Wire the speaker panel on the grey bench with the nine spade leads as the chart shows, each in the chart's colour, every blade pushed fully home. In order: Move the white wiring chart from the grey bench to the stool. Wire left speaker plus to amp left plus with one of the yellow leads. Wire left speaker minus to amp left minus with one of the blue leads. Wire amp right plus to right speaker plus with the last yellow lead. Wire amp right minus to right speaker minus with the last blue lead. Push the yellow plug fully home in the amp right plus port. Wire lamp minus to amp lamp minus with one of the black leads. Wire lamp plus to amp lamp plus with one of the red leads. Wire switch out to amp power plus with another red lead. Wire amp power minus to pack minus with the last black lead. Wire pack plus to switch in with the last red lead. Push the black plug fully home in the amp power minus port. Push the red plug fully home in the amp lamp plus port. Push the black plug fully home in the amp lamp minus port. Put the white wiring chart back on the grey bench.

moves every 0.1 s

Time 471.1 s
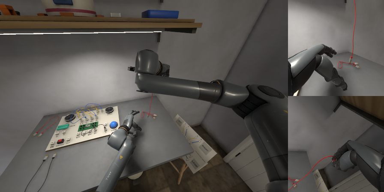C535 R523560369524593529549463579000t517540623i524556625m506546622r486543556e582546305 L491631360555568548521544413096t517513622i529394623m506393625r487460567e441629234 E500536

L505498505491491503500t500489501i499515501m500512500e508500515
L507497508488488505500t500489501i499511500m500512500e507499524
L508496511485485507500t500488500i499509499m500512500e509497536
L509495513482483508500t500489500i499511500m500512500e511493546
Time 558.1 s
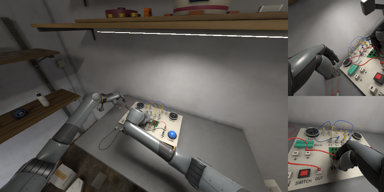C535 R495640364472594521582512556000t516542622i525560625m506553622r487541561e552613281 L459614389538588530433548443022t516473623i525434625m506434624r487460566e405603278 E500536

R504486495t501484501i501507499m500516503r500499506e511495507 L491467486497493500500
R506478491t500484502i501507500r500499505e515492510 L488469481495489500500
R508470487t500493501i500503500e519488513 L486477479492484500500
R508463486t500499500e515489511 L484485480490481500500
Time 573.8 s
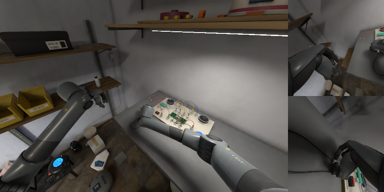C535 R506651391528594520464491593001t517532608i525554609m506544566r487542559e565597296 L438597366517598514499514401024t516473623i525433625m506433624r487460566e394601266 E500536

R500491500 Lm500497500
R500484500501500501500 Lt500501500
R500474499502499503500
R499465498503498504500
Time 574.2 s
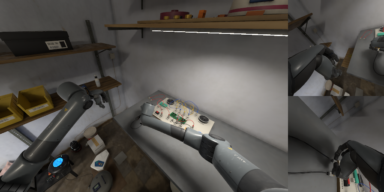C535 R506646391527594521463490593001t517532608i525554609m506545565r487542558e568595296 L438597365517598514499514401029t517475624i526431625m506430624r487460566e394601266 E500536

R499456497505498506500
R498450496506498507500e519491500
R498446496506497508500m500500501e519489501
R498443496507497508500e517489501
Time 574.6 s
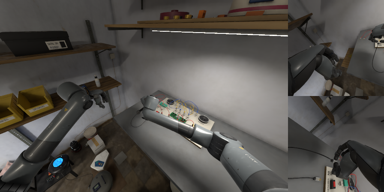C535 R505623390516594530461478589001t517532608i525554609m506545565r487542558e576592296 L438597366517598514499514401029t517476624i526431625m506430624r487460566e394601266 E500536

R498443496507497509500e514490501
R497443497507497509500m500500499e512490501
R497444497507497509500e509489502
R498443496507497508500t501503499i500497499m500499500 L501500500
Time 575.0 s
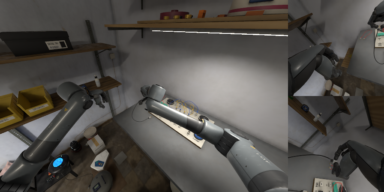C535 R503599389502591541461463585001t517532608i525554609m506545565r487542558e581588296 L438597365517598514499514401029t517476624i526431625m506430624r487460566e394601266 E500536

R498443496507497508500i500498499m500500502r500500501 L505504500502500498500
R497445496507497509500r500499502 L510510501504501494500
R496444495507497509500m500500502 L518518503507502490500
R495444495507497508500e502486506 L526525504509503486500
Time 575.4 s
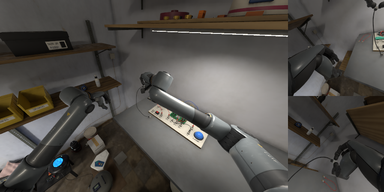C535 R501574387489586550463449578001t517532608i525554609m506544567r487541560e583583298 L443601366526595519499520402029t517476624i526431625m506430624r487460566e397606262 E500536

R495445495507497508500e501485507 L533533505512503482500
R495445494507497509500e498486507 L537537506514503479500
R495451495506498508500 L535535505513503480500
R496458495505498507500 L531530504511503483500
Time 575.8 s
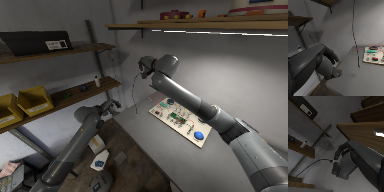C535 R499553386478579557467439572001t517532608i525554609m506544568r487541560e583577301 L457613369550581531502534406029t517476624i526431625m506430624r487460566e408618251 E500536

R497470497504498505500 L522522503509502488500
R498481498503499503500 L514515502506501492500
R499491500 L507508501
hold
